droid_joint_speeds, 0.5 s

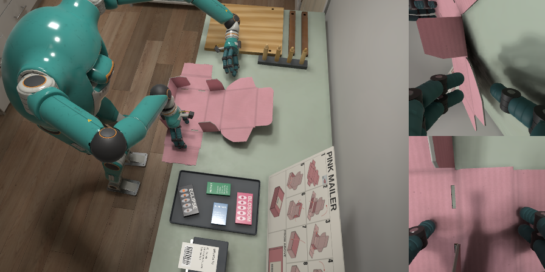R joints 108 58 -96 118 -111 68 -2, 477 -127 21, 27 -3 -96, 2 -100 3, 100, tips 0 -59 145, 12 58 147, -12 58 147. L joints 96 54 -119 47 27 71 29, 628 195 45, 12 -93 -34, 42 36 -83, 31, tips 0 25 145, 12 -23 147, -12 -23 146. Torso joints 423. Base. Camera 692 -752 1095, -11 50 -86, 99 16 -3

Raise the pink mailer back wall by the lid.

[0.00, 0.00, 0.00, 0.00, 0.00, 0.00, 0.00, 0.33, 0.000, 0.000, 0.000, 0.000, 0.000, 0.000, 0.000, 0.000, 0.000, -0.01, -0.03, -0.02, -0.05, 0.03, 0.00, 0.23, 0.75, 0.000, 0.000, 0.000, 0.000, 0.000, 0.000, 0.000, 0.000, 0.000, 0.000, 0.000, 0.000, 0.000]
